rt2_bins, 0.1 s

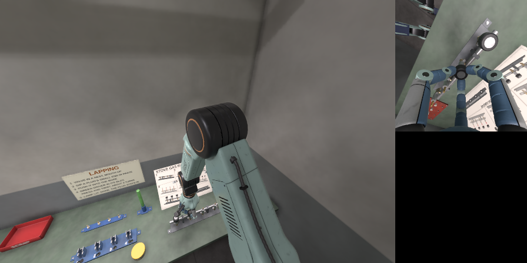R 363 -69 107, 0 0 -100, 98 -22 0, 21, tips 0 -19 145, 17 9 146, -15 9 146. Base. Camera 41 152 800, 67 -56 -49, -64 -77 0

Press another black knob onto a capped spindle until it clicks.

0 128 128 124 128 128 128 244 128 129 128 128 128 128 128 128 128 128 128 128
